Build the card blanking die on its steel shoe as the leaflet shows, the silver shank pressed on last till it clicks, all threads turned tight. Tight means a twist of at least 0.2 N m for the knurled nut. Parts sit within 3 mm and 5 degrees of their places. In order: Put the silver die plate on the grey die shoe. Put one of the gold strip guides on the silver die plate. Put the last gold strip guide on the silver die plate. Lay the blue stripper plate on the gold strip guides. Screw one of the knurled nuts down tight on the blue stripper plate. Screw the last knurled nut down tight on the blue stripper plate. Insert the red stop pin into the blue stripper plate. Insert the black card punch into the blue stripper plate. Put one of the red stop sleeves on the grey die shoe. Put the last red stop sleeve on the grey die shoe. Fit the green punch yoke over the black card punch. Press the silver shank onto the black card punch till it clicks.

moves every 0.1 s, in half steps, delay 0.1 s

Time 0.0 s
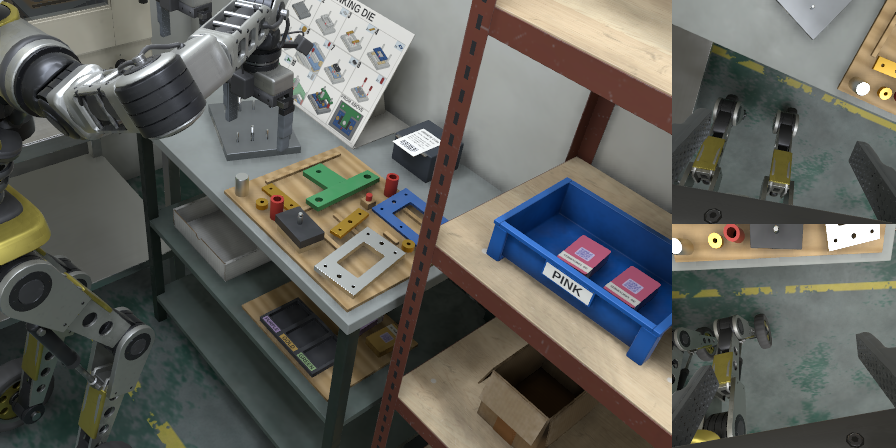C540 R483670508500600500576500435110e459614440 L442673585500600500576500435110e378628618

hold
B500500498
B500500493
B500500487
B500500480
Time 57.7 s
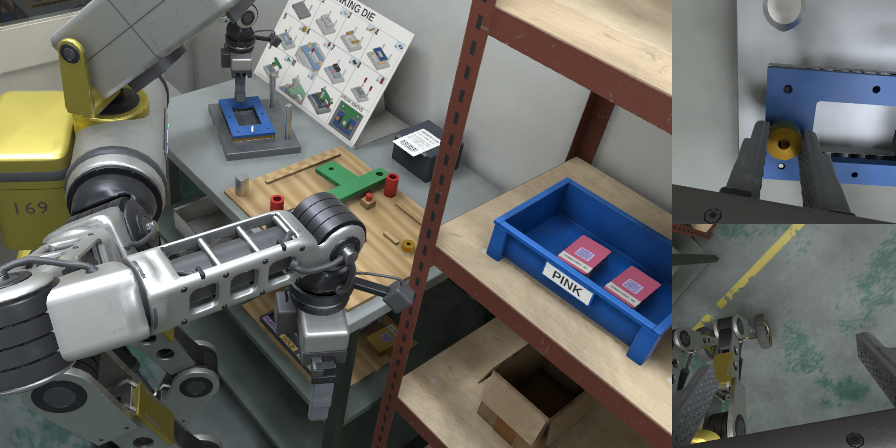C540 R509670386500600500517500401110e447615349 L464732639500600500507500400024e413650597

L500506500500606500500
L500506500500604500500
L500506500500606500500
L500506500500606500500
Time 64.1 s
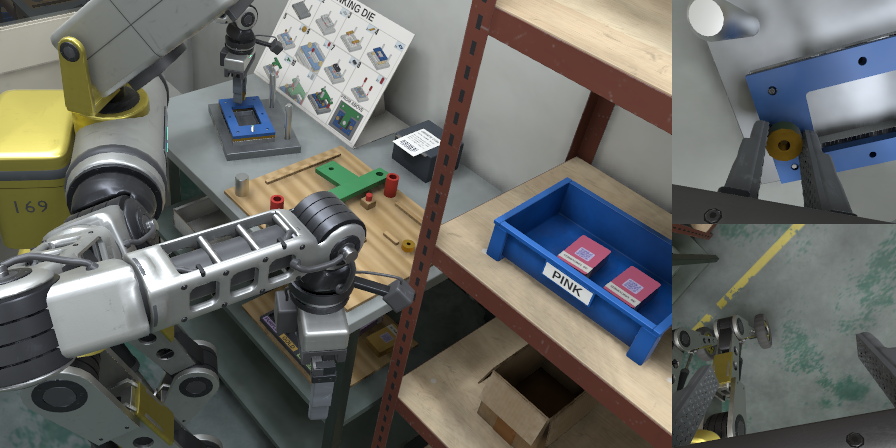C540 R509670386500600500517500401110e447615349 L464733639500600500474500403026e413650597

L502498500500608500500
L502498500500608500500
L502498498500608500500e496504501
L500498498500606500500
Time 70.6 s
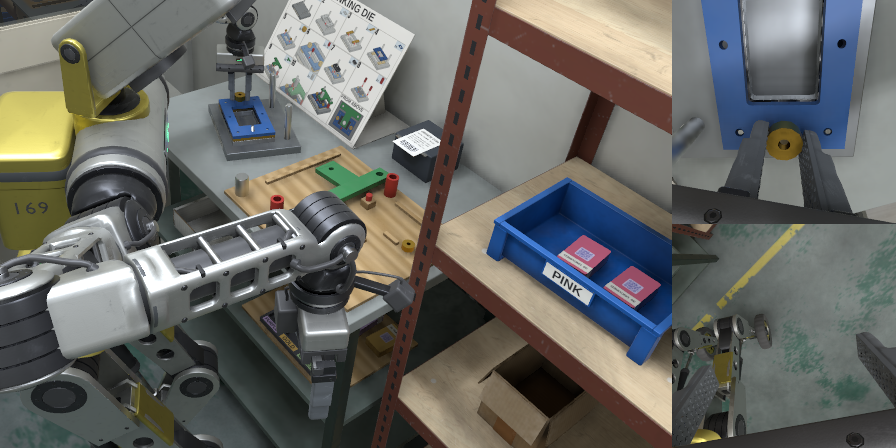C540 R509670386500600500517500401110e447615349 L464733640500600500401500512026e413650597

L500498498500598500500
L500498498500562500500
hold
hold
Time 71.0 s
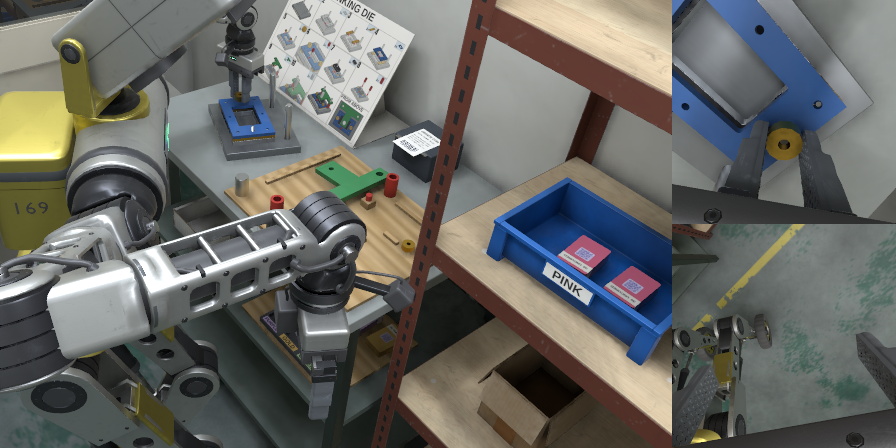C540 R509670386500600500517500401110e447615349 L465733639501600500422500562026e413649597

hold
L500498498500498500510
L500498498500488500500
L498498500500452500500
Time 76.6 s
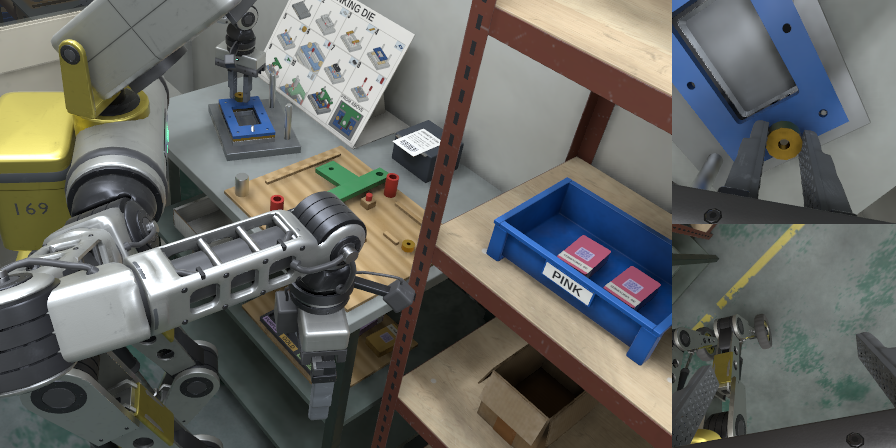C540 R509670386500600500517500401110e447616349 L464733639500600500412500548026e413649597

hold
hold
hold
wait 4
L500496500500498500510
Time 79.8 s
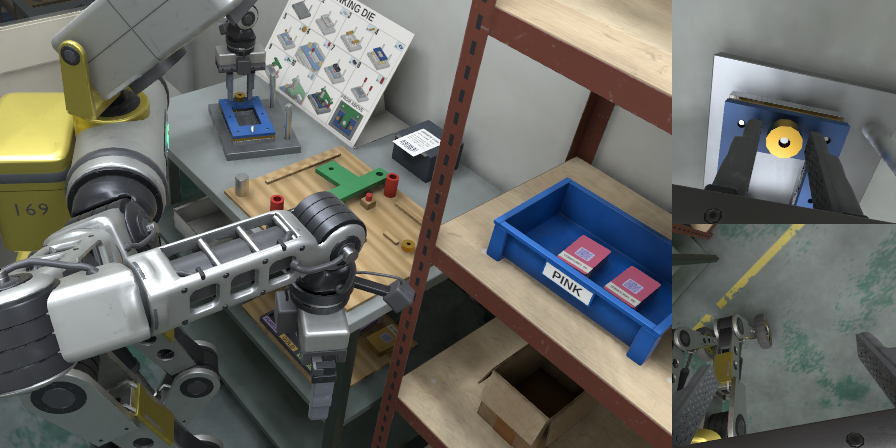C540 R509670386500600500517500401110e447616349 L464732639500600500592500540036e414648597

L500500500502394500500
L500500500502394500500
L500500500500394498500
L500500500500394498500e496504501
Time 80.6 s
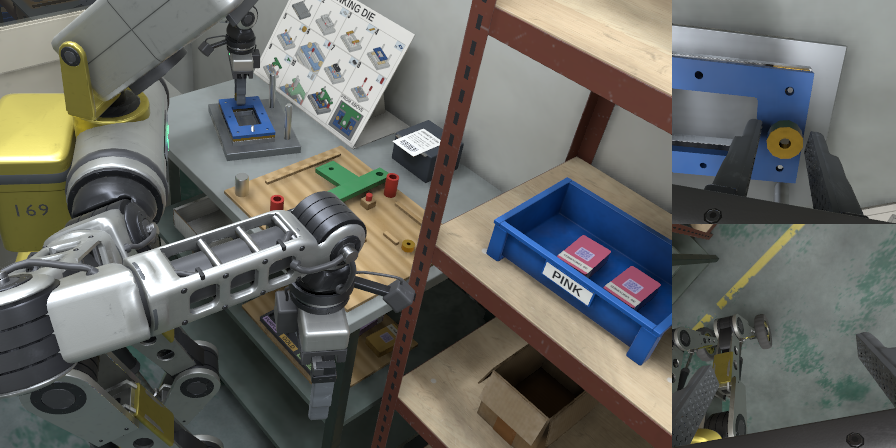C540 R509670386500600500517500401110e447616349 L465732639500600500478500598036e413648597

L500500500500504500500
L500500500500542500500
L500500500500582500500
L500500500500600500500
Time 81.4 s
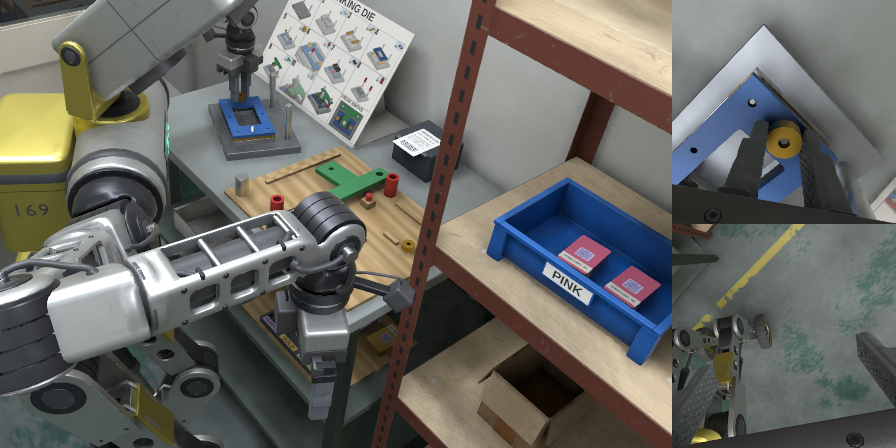C540 R509670386500600500517500401110e447616349 L464732639500600500568500573026e413648597

L500500500500604500500
L500500500500604500500
L500500500500604500500
L500498500500604500500
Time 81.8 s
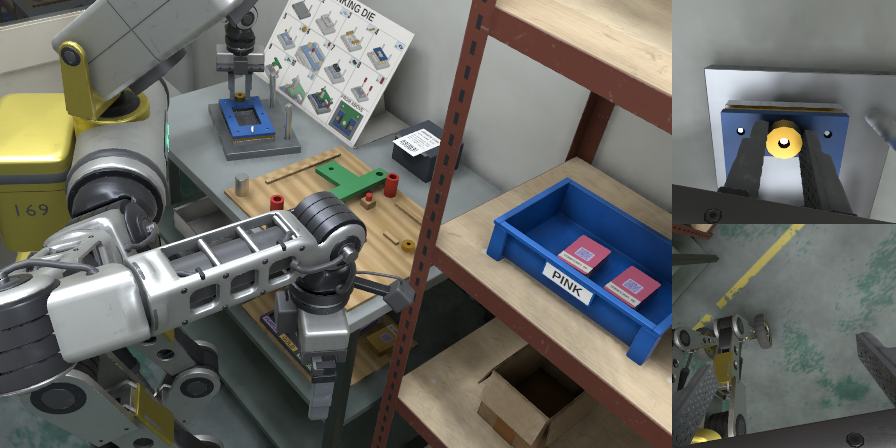C540 R509670386500600500517500401110e447616349 L464732639500600500600500504026e414648597

L500498500500604500500
Re500500498 L500498500502606500500e496506499
L500498500502606500500
L500498500500604500500
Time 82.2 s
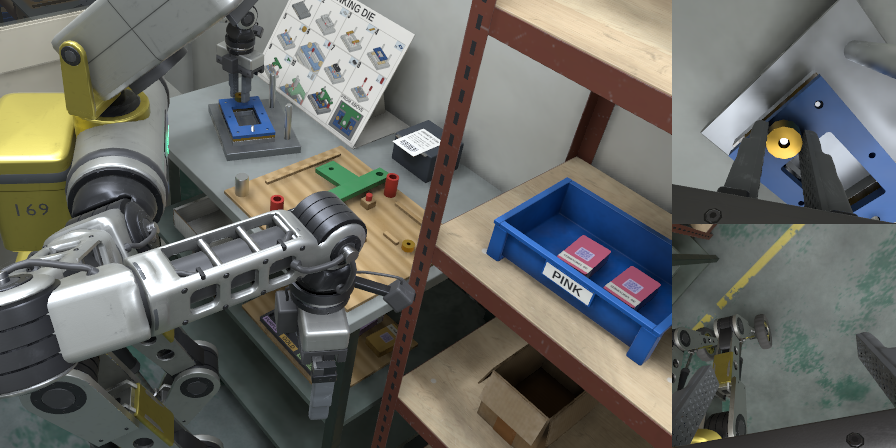C540 R509670386500600500517500401110e447616349 L464733639501600500573500432026e413649597

L500498500500604502500
L500498500500604500500
L500498500500604500500
L500498500500604500500
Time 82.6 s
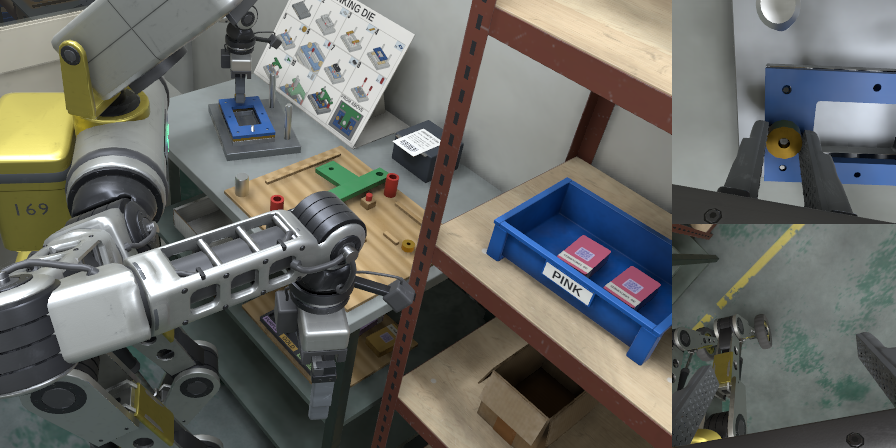C540 R509670386500600500517500401110e447616349 L464733639500600500504500400026e413649597

L500498500500604500500
L500498500500604500500
L500498500500604500500
L500498500500604500500
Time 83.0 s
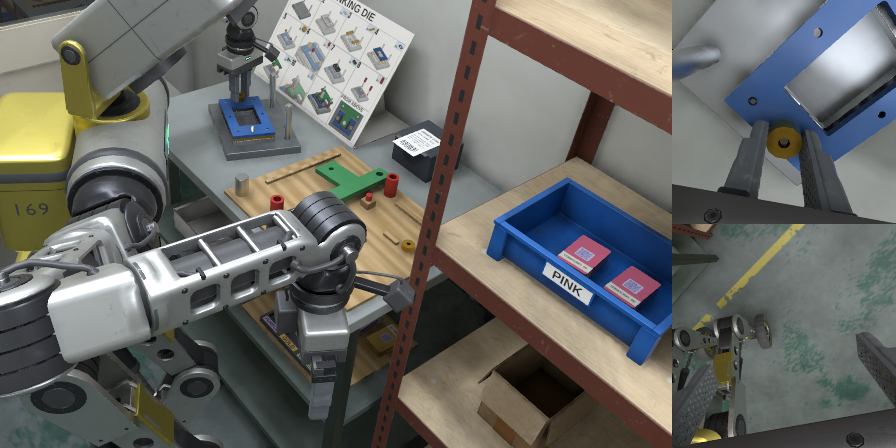C540 R509670386500600500517500401110e447616349 L464733639500600500433500426026e414649597

L500498500500604500500
L500498500500604500500
L500498500500598500500
L500498500500562500500
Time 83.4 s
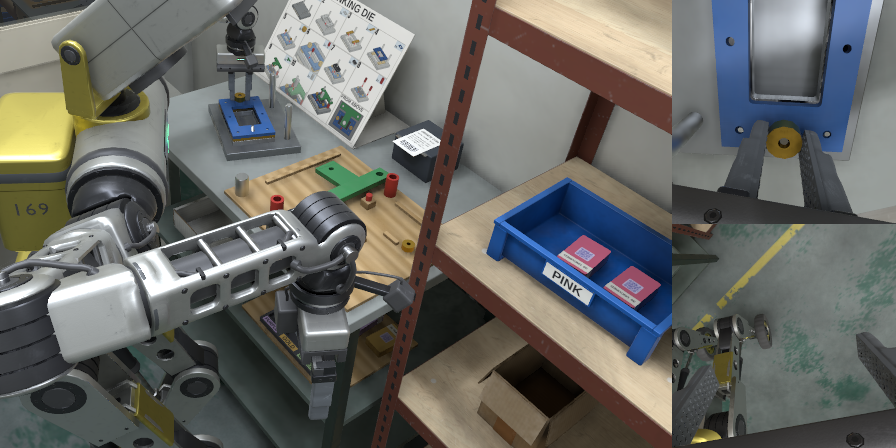C540 R509670386500600500517500401110e447616349 L464733639500600500400500494026e414649597

hold
hold
hold
L500498500500540500500
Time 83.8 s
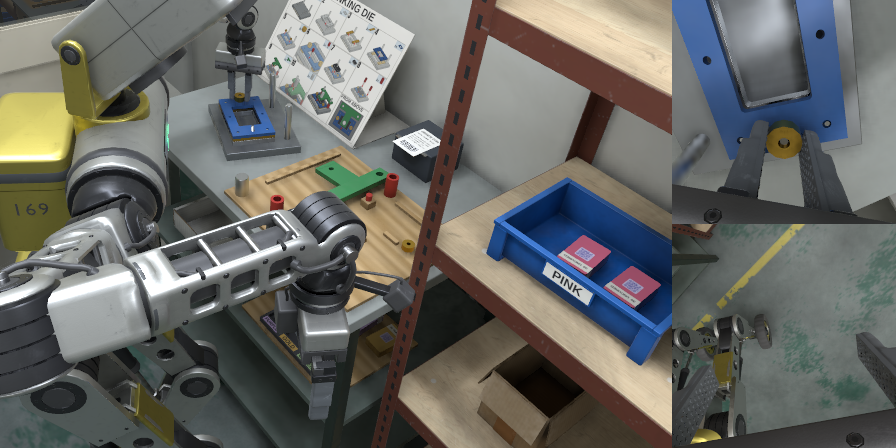C540 R509670386500600500517500401110e447616349 L464733639500600500401500512026e414649597

L500498500500574500500
L500498500500554500500
L500498500500520500500
hold
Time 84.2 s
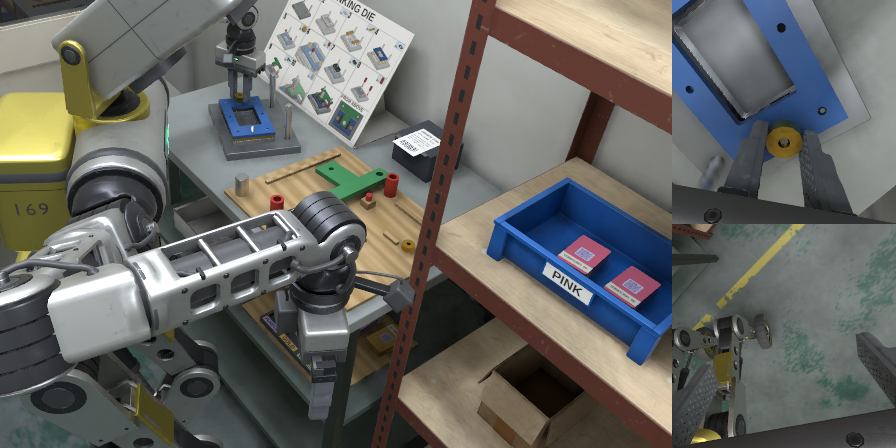C540 R509670386500600500517500401110e447616349 L464733639500600500411500545026e414649597

hold
L500498498500498500510
L500498498500490500509
L500498498500456500500
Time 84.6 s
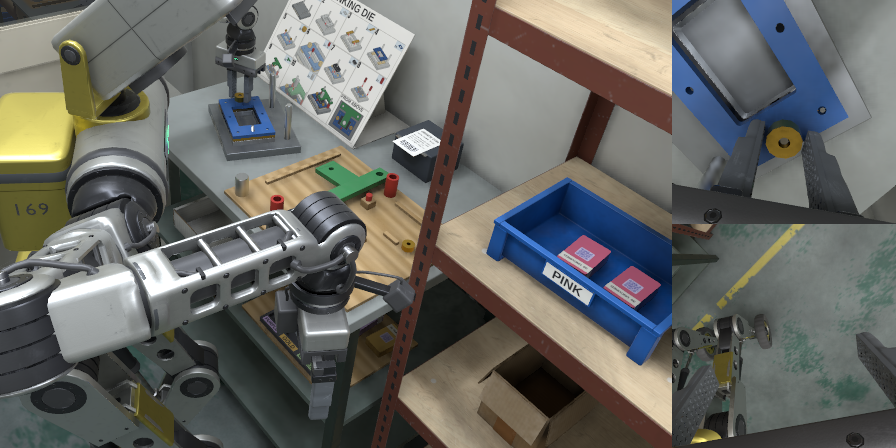C540 R509670386500600500517500401110e447616349 L464733639500600500410500545036e414649597

L500500500500418500500
L500500500500402500500
L500500500500398500500
L500500500500398500500
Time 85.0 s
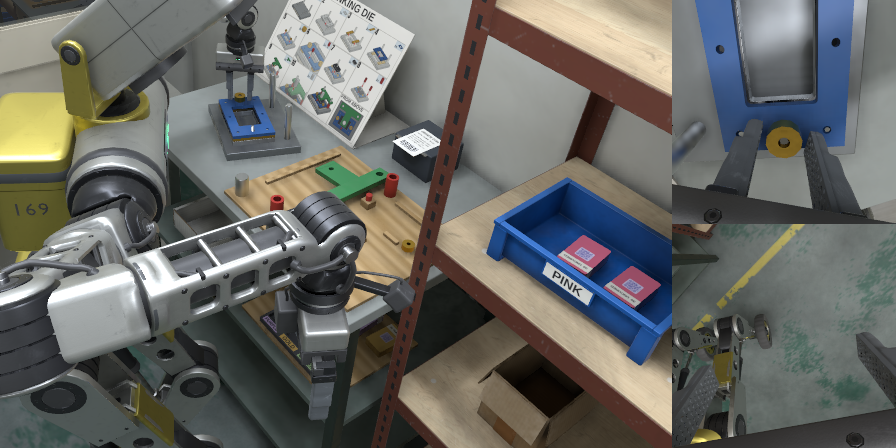C540 R509670386500600500517500401110e447616349 L464732639500600500403500477035e414648597

L500500500500398500500
L500500500500398500500
L500500500500404500500
L500500500500440500500
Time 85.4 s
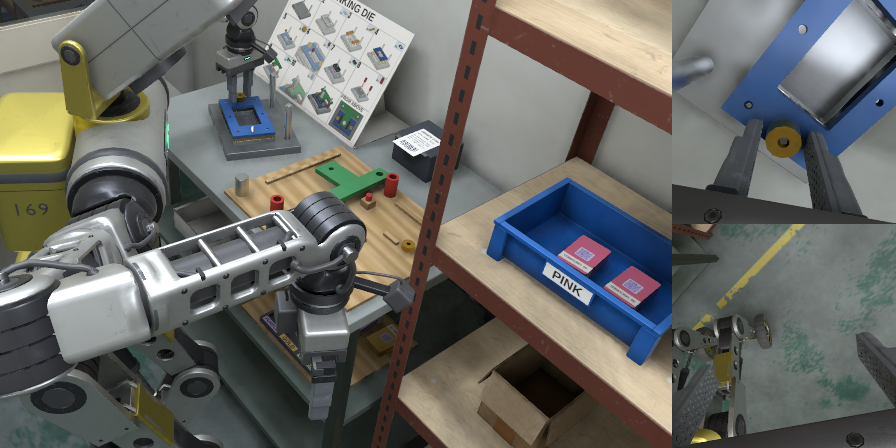C540 R509670386500600500517500401110e447616349 L464732639500600500437500422035e414648597

L500500500500476500465
hold
L500500500500502500500
L500500500500526500500
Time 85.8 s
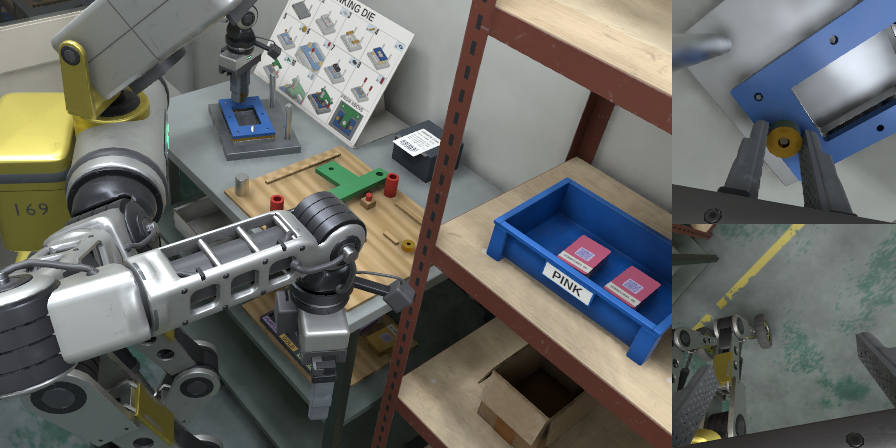C540 R509670386500600500517500401110e447616349 L464732639500600500453500412026e414648597

L500500500500548500500
L500500500500538500500
hold
hold
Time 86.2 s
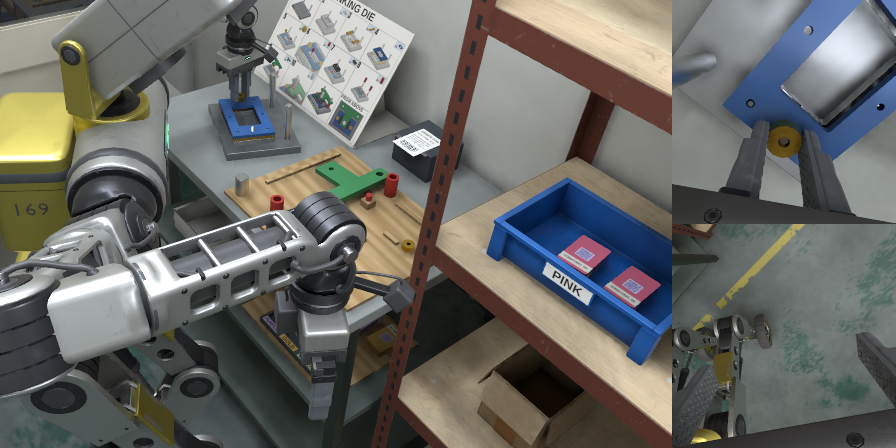C540 R509670386500600500517500401110e447616349 L464732639500600500433500426025e414648597

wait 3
L500502500
hold
hold
L500502500500538500500
L500502500500572500500
L500502500500556500500
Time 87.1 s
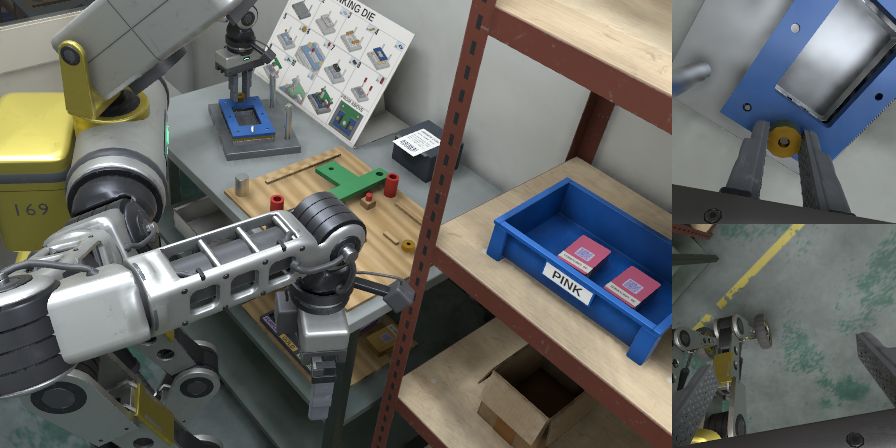C540 R509670386500600500517500401110e447616349 L464732639500600500421500439024e414648597

L500502500500524500500
hold
hold
L500502500500502500514
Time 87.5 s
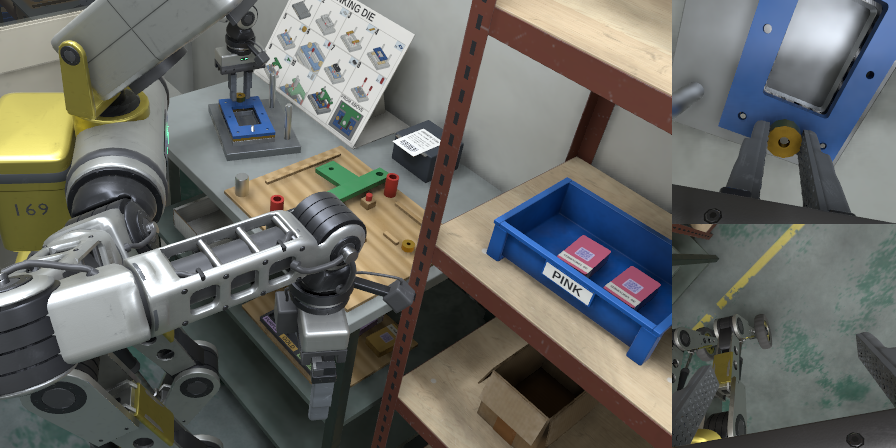C540 R509670386500600500517500401110e447616349 L464732639500600500412500453024e414648597

hold
hold
hold
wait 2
L502470498
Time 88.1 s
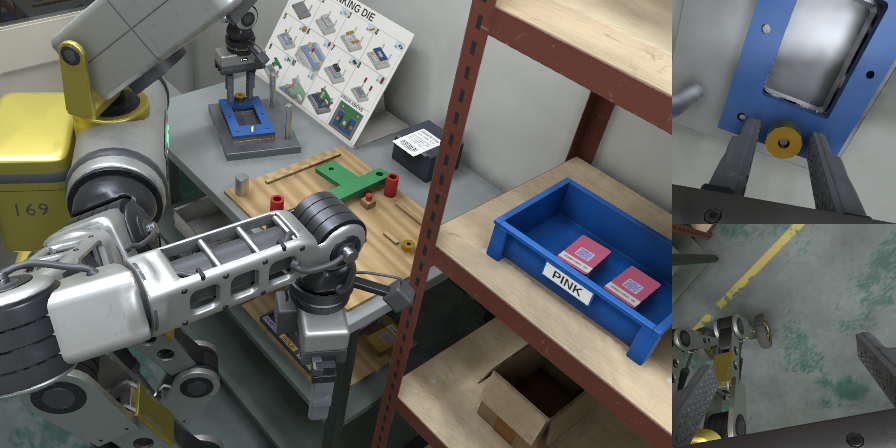C540 R509670386500600500517500401110e447616349 L464733639500600500411500454038e414648597

L503446491e475492494
L509450458500492500500
L521472421500486500500
L526488402500484502500
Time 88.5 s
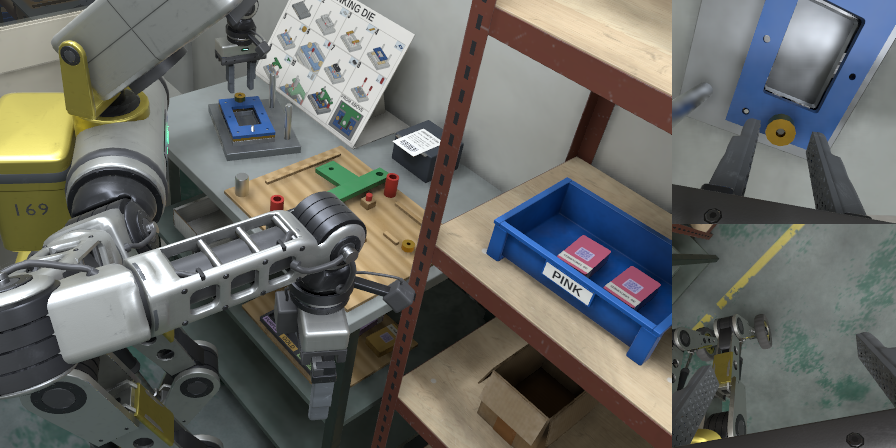C540 R509670386500600500517500401110e447616349 L466725635501600500413501452038e410646596

L530498398500482500500
L534504399500482500500
L542506402498482500500
L551506406498482500500
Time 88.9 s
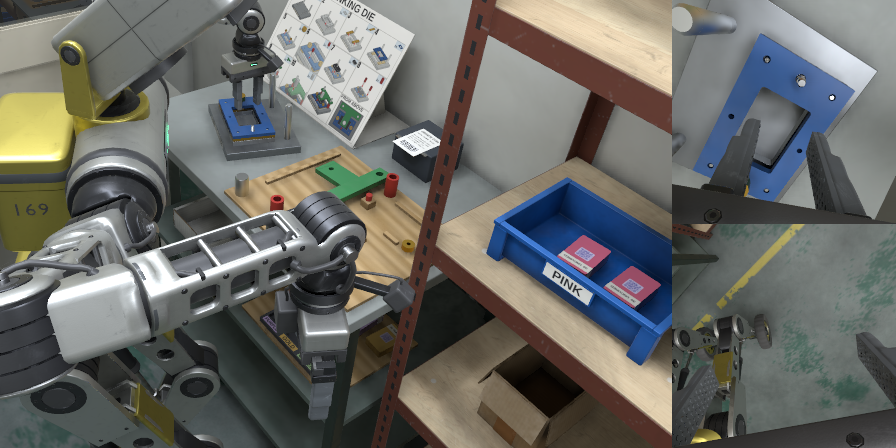C540 R509670386500600500517500401110e447616349 L472723614500600501419501441038e407643595

L556506412500482500500
L561506415500484500500
L567506418498484500500
L572506421498484500500
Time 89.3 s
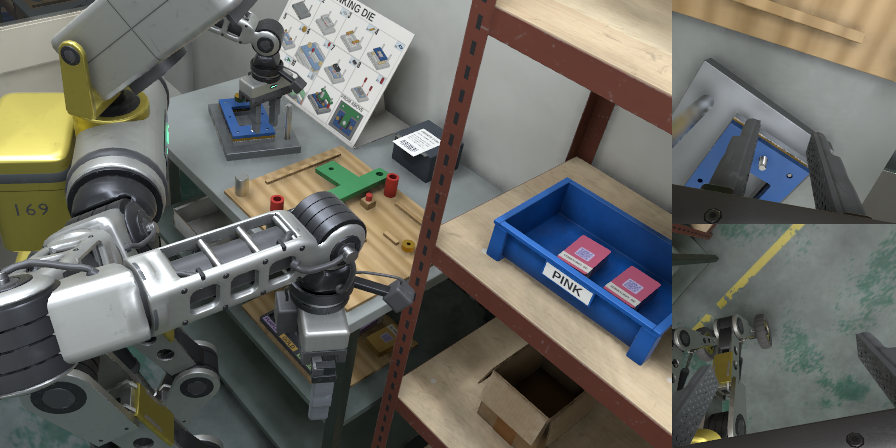C540 R509670386500600500517500401110e447616349 L484724594500600501427501431038e415648598

L577506424500484500503
L579506428500484500500
L580506430500484500500e592540491
L580506430500486498500e591530485
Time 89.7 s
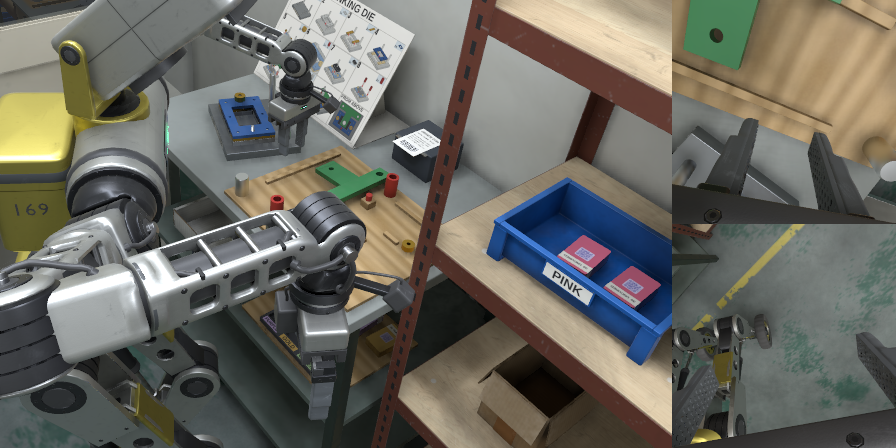C540 R509670386500600500517500401110e447616349 L500726577499600501436500423041e433659599

L580504430500486498500e593530476
L580506430500484500500
L582506430500484500500
L580506430500486500500
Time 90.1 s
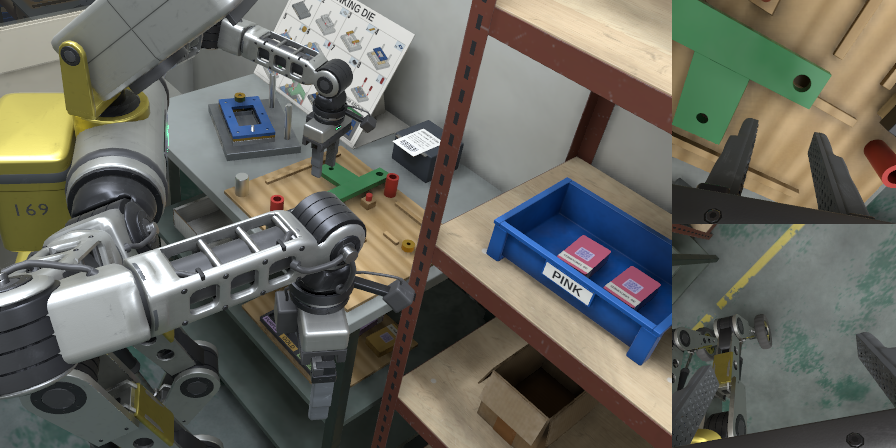C540 R509670386500600500517500401110e447616349 L518727562500600501446500416041e454666593

L580504432500486498500
L580504432500486498500
L580506430500486500503
L580506430500486500500
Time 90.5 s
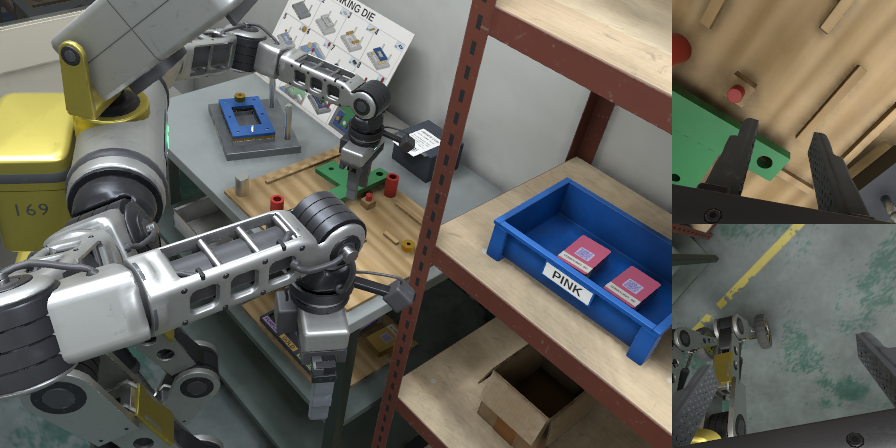C540 R509670386500600500517500401110e447616349 L538728545499600500456500410041e477671578

L578506432500486498500
L573508437500486498500
L565512442500488498500
L551520455500492498500
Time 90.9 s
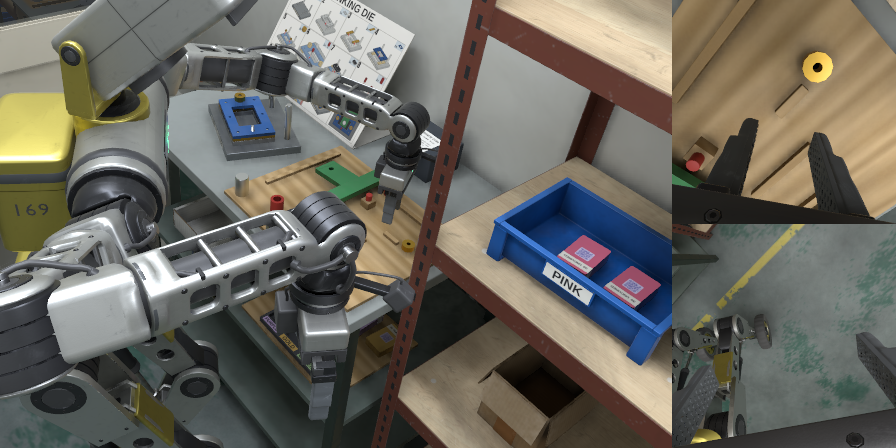C540 R509670386500600500517500401110e447616349 L554730531499600500466500406044e491673560

L535526470500494498500
L520526485
L507524495
L500516500500500500500
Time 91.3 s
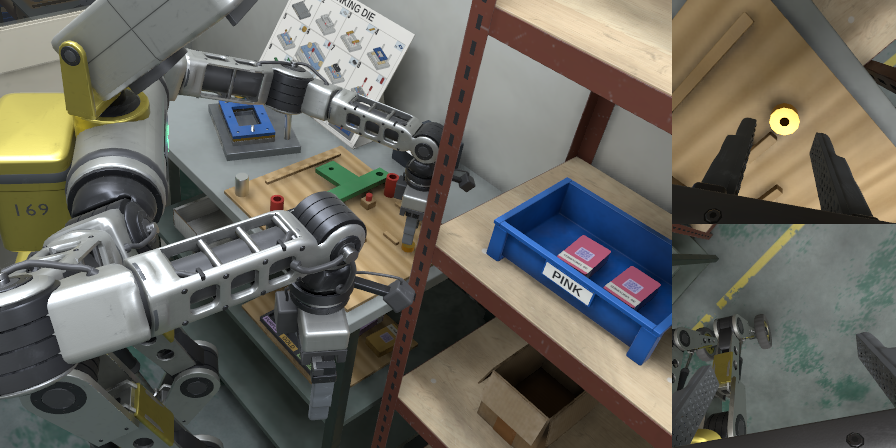C540 R509670386500600500517500401110e447616349 L561734525500600500470500405044e495674553

hold
hold
hold
L500514502
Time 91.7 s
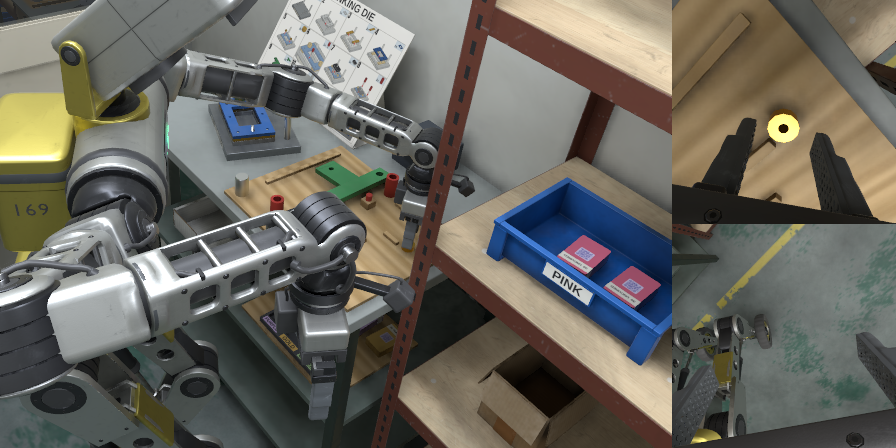C540 R509670386500600500517500401110e447616349 L561736525500600500470500405044e495674552

L500528502500502500500e501504494
L500532500
L502524500
L500514500
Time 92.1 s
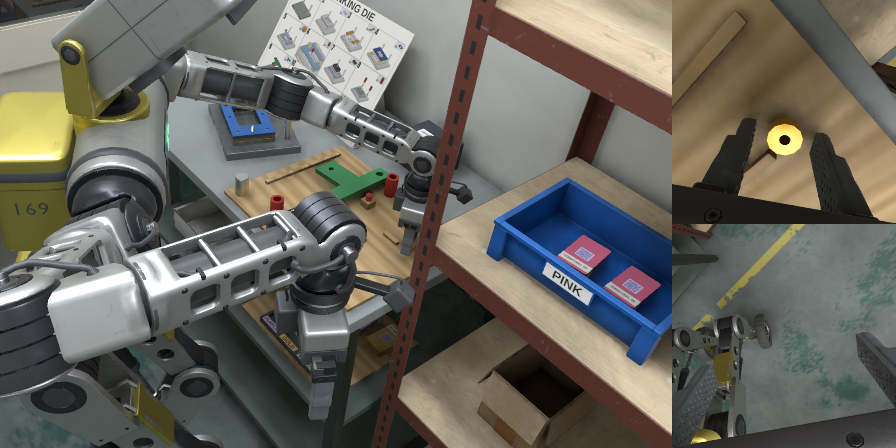C540 R509670386500600500517500401110e447616349 L561742525500600500469500405044e495675551

hold
hold
hold
L500500500500500500460
L500500500500500500460
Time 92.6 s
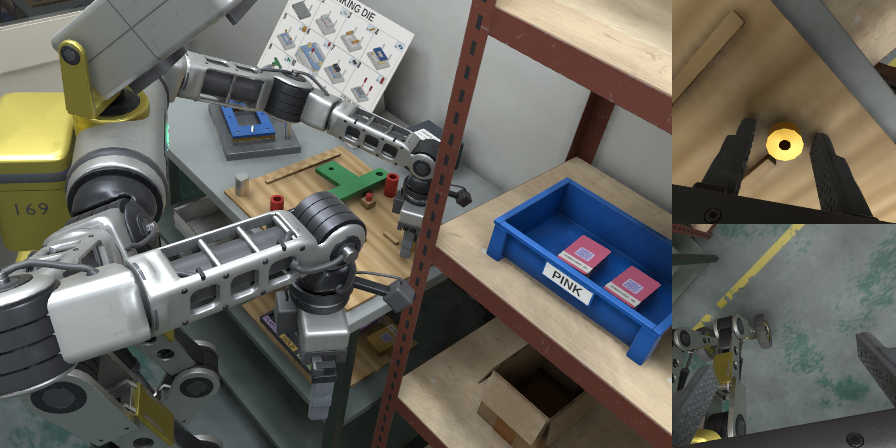C540 R509670386500600500517500401110e447616349 L561743525500600500469500405044e495676551

L500500500500500500464
hold
L498486500
L498462502500498500500
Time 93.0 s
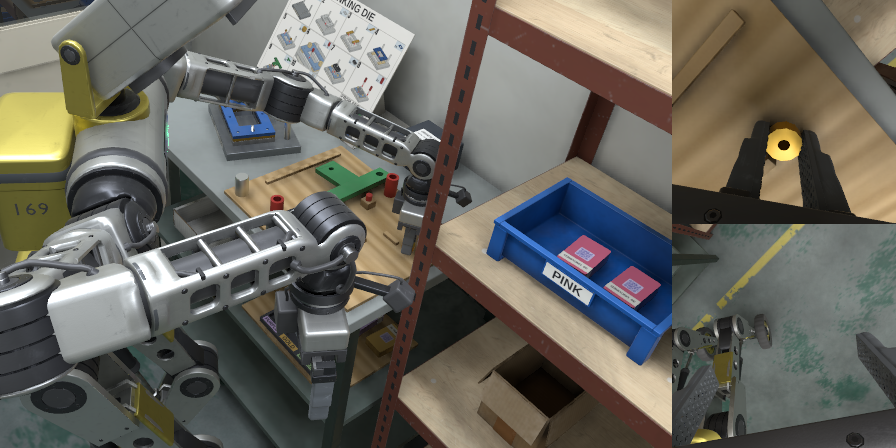C540 R509670386500600500517500401110e447616349 L561743525500600500469500405024e495676551

L488438514500492500500
L469424532500484500500
L448432551500476500500
L434452564500470500500
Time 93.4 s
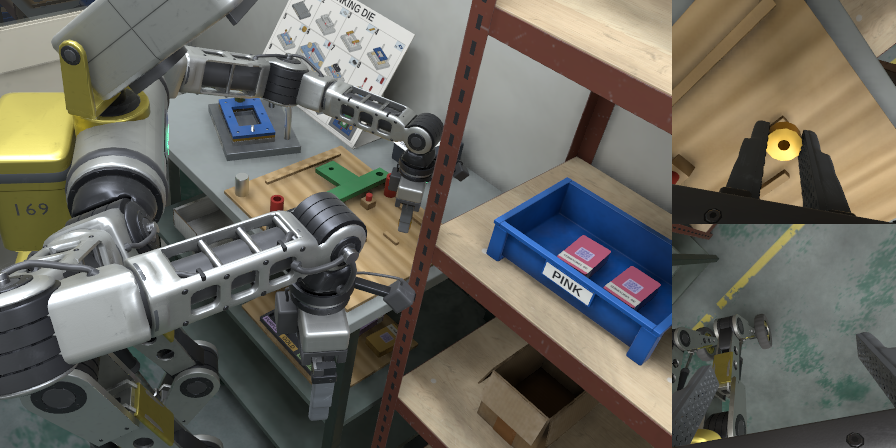C540 R509670386500600500517500401110e447616349 L556729530500600500477500403024e492672559

L425474571500464502500e435490586
L421488576500462502500
L420494578500462502500
L420496578498462500500
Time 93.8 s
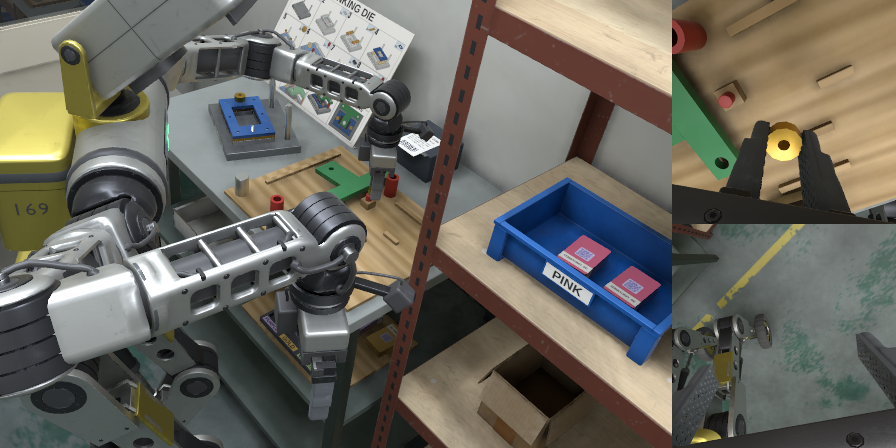C540 R509670386500600500517500401110e447616349 L540724545500600501504501400024e478670577

L419496576500462500500
L421494576500462500500
L421494576500462502500
L422494578500462502500
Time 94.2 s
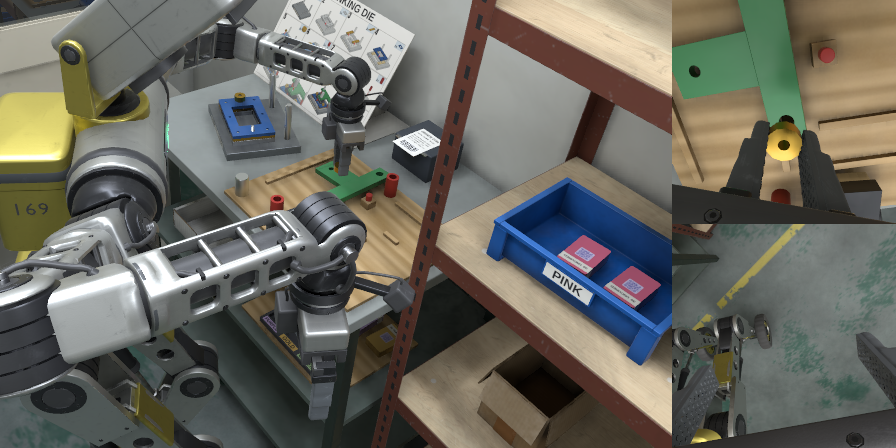C540 R509670386500600500517500401110e447616349 L522722562501600500532500405024e459668591

L421496576500462500500
L421494576500462500500
L419494576500464500500
L421494576500464500500
